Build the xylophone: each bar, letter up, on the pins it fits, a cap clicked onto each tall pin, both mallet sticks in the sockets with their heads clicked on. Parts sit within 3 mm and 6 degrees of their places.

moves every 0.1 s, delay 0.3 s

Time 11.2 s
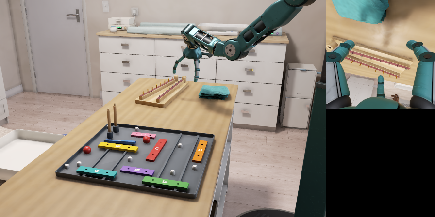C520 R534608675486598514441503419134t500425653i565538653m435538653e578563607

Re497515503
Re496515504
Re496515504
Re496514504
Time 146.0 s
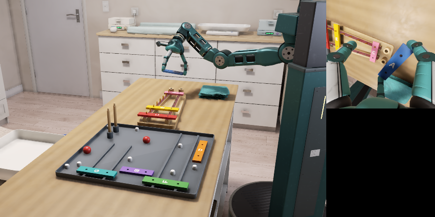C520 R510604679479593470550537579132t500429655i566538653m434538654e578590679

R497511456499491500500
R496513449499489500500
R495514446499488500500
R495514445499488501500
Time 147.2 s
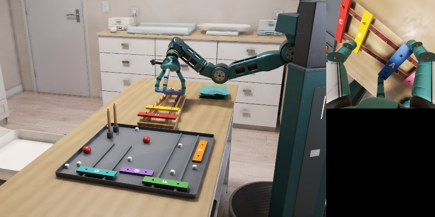C520 R506617632489592463523538589132t500429655i566538653m434538654e572603654

R500500500
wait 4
R500503500501499500500
R500506500502499499500
R500508500
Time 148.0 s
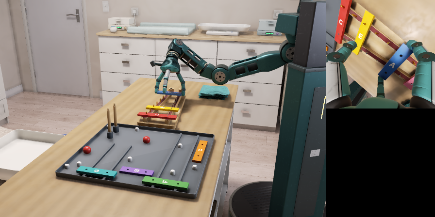C520 R505618631489592463523539589132t500429655i566538653m434538654e572604654

R500509500
R500510500
R500509500
R500508500
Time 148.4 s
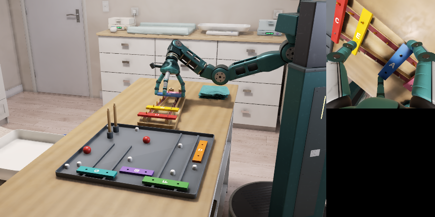C520 R505621631490593465523537590132t500429655i566538653m434538654e572604653

R500506500
hold
hold
hold
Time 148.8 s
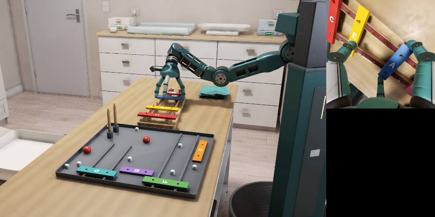C520 R505625631490593465523537590132t500429655i566538653m434538654e573606653

hold
Rt500499500i492495502m508495502
Rt500496499i497498501m504498501
R500500500t500492498i503501500m498501500
Rt500491498i505503499m496502499
Ri505503499m496502499
Rt500497499i503502499
hold
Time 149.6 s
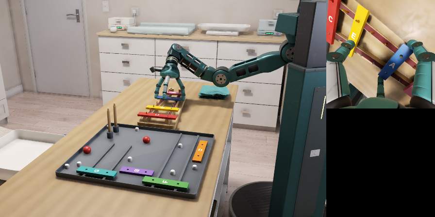C520 R505625631490593465523537590139t500423654i567539653m432539653e573607653

hold
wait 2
R498493497t500506500i495497500m504498500
R496484493500501500500
R491476486500503500500i495497500m504498500
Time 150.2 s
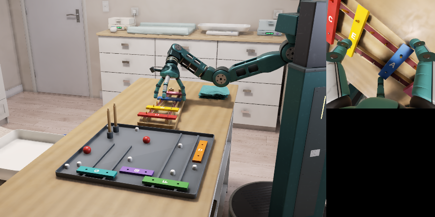C520 R505625631490593465523537590147t500419652i571541652m429541652e573607653

R487471481500505500500t500501501i497499501m503499501
R485471479500505500500t500504501i493496502m507496502
R486474479500505500500t500498500i499499500m501500500
R489480483500504501500t500501501i495497501m504498501
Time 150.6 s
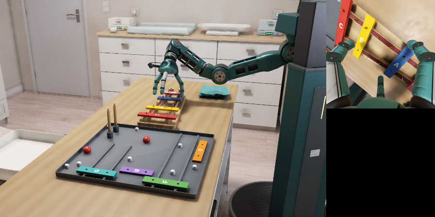C520 R502618627489593465526537589135t500425653i566538652m434538653e571603651

R493487489t500498499i503502499m497501499
R496494495500501500500m498501499
R499498499
hold
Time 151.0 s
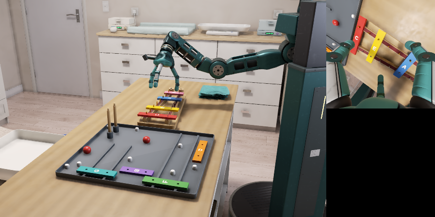C520 R497608619487593466531537588129t500425654i562536654m437536654e567594646

hold
B500500499
B497500492
B491500480
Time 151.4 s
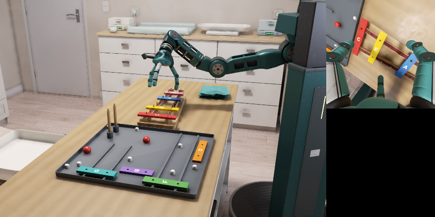C520 R496607619487593466532537588134t500424652i565537653m435538653e566593645

B484500465
R501499500 B477501452
B473501441
R500499501 B470502434
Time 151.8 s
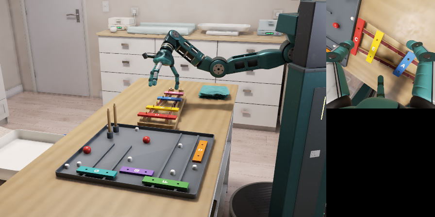C520 R497607623485593466535537586134t500424652i565537653m435538653e567593646

B467502428
R500500501 B466502427
B467502429
B469502432
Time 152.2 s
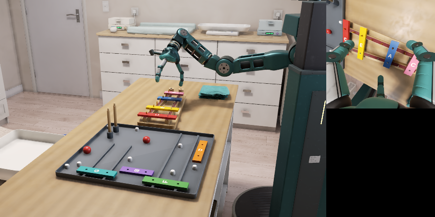C520 R503607640479593470550537578134t500424652i565537653m435538653e576592650

B473502440
B477501450
R500500500 B483501463
R499500499 B489501476
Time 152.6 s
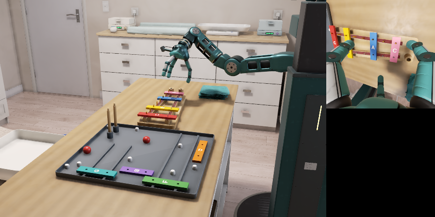C520 R514607657473593475566537566134t500424652i565537653m435538653e588592651

B495500490
R499501500 B493500499
B485500501
R500500498 B472500500
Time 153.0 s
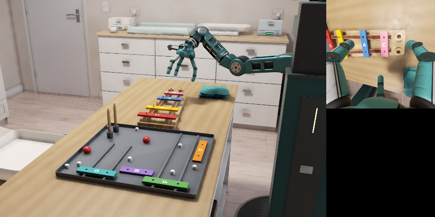C520 R521607664471593478572537559134t500424652i565537653m435538653e594592651

B461500500
B451500500
B444500500
B438500500
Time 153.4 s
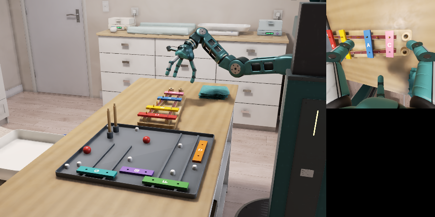C520 R518607656471593477572537559134t500424652i565537653m435538653e593593645

B435500500
B434500500
B436500499
B439500499
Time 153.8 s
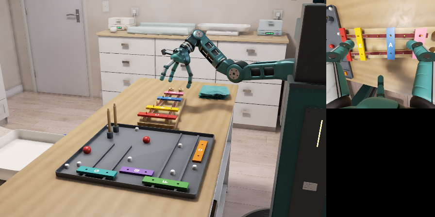C520 R511607632471593477572537559134t500424652i565537653m435538653e586593622

B444500499
B452500500
B461500500
B472500500
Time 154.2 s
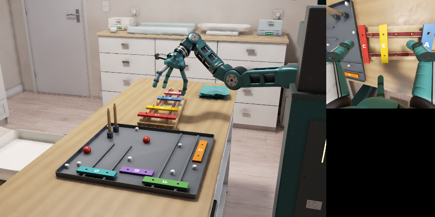C520 R504607606471593478572536559134t500424652i565537653m435538653e579593596

B483500499
B494500501
B501500507
B505500518
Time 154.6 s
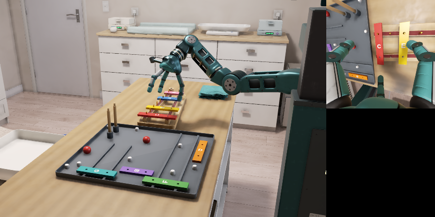C520 R500607590471593478572536559134t500424652i565537653m435538653e574593579

B507501530
R499500498 B508501541
B510501550
B512501558
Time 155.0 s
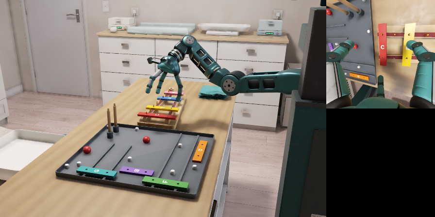C520 R497607587472593477570537561134t500424652i565537653m435538653e572593577

R500500500 B514501566
B514501572
R499500499 B515501575
B516502577
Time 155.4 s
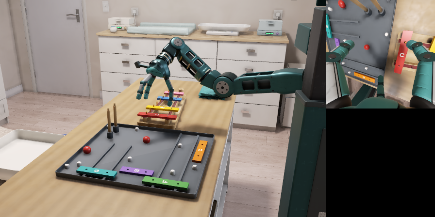C520 R487607568476593472559537572134t500424652i565537653m435538653e563593571

B516502578
B515502576
B514502572
B514501568
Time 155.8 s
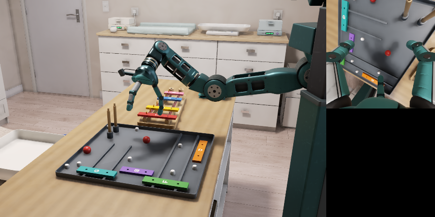C520 R477607539483593468541537584134t500424652i565537653m435538653e551593560

B513501561
B511501554
B509501546
R501499501 B507501536
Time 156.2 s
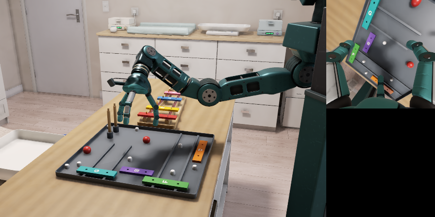C520 R474607511490593465522536590134t500424652i565537653m435538653e542593547

B505501525
R500500501 B502501514
R500500502
hold
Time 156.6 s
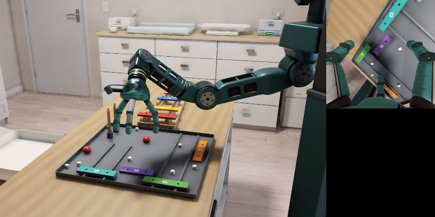C520 R476607495495593464510536593134t500424652i565537653m435538653e538593538

hold
hold
hold
R500507495502501500500
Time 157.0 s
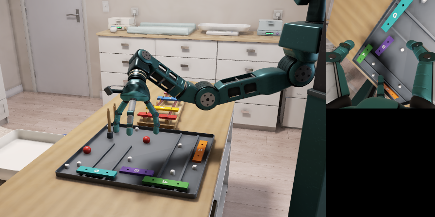C520 R476607494495593464509537593134t500424652i565537653m435538653e537593537

R500515488505503499500
R500525479510506498500
R499533473514508498500
R499536472515509497500
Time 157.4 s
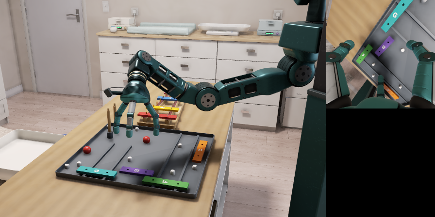C520 R476609492495594466510535593134t500424652i565537653m435538653e538593536

R499533475513508497500
R499524484508505498500
R499516492504502500500
R499508497501501501500
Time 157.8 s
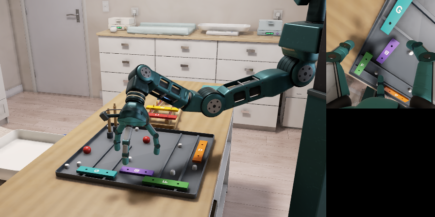C520 R476623482497599485523515596134t500424652i565537653m435538653e540594525

R500504498
hold
R501500500500500500500
R500500500
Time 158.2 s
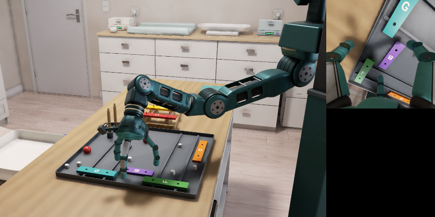C520 R475629479497600491526509596134t500424652i565537653m435538653e541594520

R500500500
hold
hold
R500503499
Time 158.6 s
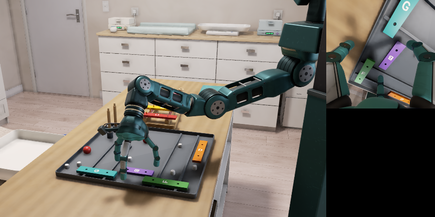C520 R475630478497600491526509596134t500424652i565537653m435538653e541594520

R500507499
R500511500
R500512500
R500512500
R499511501
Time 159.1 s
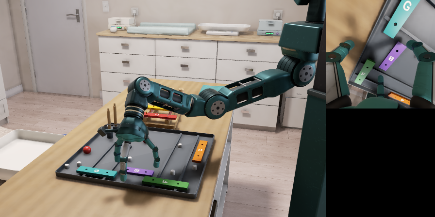C520 R475631478497600491526509596134t500424652i565537653m435538653e542595520

R500508501
R500506500
R500504500
R500503500
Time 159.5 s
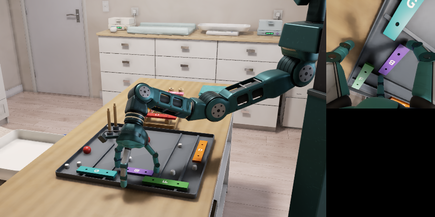C520 R475636478497600491526509596134t500424652i565537653m435538653e542597520

hold
hold
R500501500t500507500i496498500m504498500
R501500500i492495500
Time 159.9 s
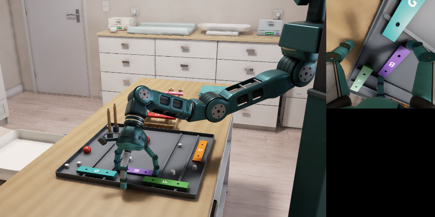C520 R475638478497600491526509596133t500424652i565537653m435537653e542597520

Ri496498500
R500500500i501500500m499500500
hold
Rt500501500
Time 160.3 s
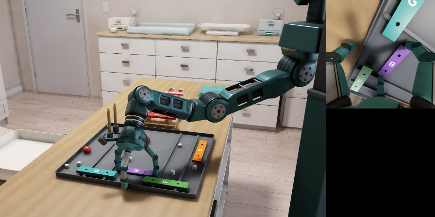C520 R475638478497600491526509596125t500430652i561535652m437536653e542597520

Rt500502500
Rt500502500
Rt500499500i497499500m503499500
Rt500501501i494497501m506497501
hold
Rt500502500i495497501m505497501
R500498500i495497501m505497501
R500496500t500501500
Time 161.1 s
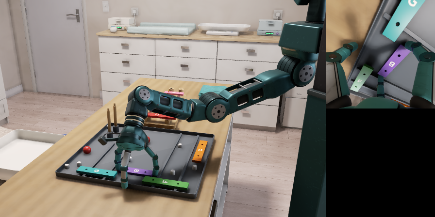C520 R475638478497600491526509596123t500433653i562536652m438536652e542598520

R500493500
R500491500
R500491500
R500492500
R500494500
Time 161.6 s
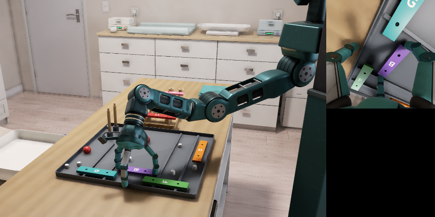C520 R475636478497600491526509596122t500435653i561535653m438536653e542597520

hold
hold
hold
hold
